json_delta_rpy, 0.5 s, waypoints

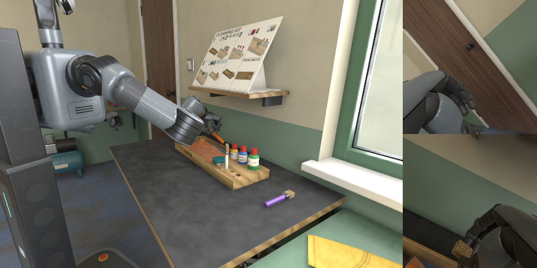R 611 -277 109, 31 11 -95, 86 -45 23, 16, tips 17 29 123, 25 61 124, 6 61 124, -13 42 57. L 432 262 93, 47 18 -86, -81 -30 -50, 25, tips 17 -26 123, 25 -67 124, 6 -67 124, -14 -67 121. Camera -308 -841 417, 79 54 -29, 56 -83 -1

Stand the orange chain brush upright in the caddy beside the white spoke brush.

{"right": {"position": {"x": -111.4, "y": -27.9, "z": 79.1}, "rotation": {"roll": 28.0, "pitch": -8.7, "yaw": -7.7}, "grip": 0.01, "thumb": {"thumb_x": 2.1, "thumb_y": 19.3, "thumb_z": -6.3}, "index": {"index_x": -1.0, "index_y": -9.5, "index_z": -3.4}, "middle": {"middle_x": 0.0, "middle_y": -9.4, "middle_z": -4.4}, "ring": {"ring_x": 0.2, "ring_y": -0.8, "ring_z": 0.4}}, "left": {"position": {"x": -0.2, "y": -0.1, "z": 0.2}, "thumb": {"thumb_x": 0.1, "thumb_y": 0.3, "thumb_z": 0.3}, "index": {"index_x": 0.6, "index_y": -0.6, "index_z": 0.5}, "middle": {"middle_x": 0.0, "middle_y": -0.4, "middle_z": -0.1}, "ring": {"ring_x": 0.1, "ring_y": -0.2, "ring_z": 0.1}}}
